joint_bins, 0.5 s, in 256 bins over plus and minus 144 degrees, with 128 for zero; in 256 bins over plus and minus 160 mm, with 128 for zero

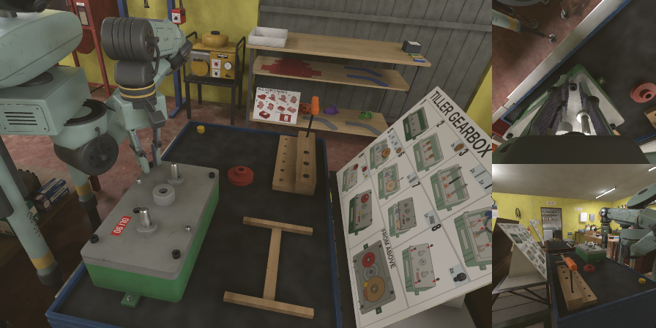R joints -55 118 40 131 36 101 -41, 407 -111 106, 1 0 -100, 82 57 1, 19. Torso joints 601. Base. Camera 558 -651 480, 9 81 -58, 100 -7 6

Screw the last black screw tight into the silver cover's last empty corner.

128 128 128 128 128 128 71 40 128 128 128 128
